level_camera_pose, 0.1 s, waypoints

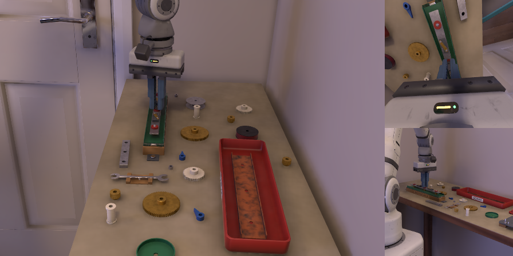R -61 385 845, 0 100 0, -99 0 16, 7. Base. Camera 444, 2 47 89, 100 -5 0
R485596461500600500401500516007 B500500500

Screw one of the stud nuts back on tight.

R485596461501600500410500544000
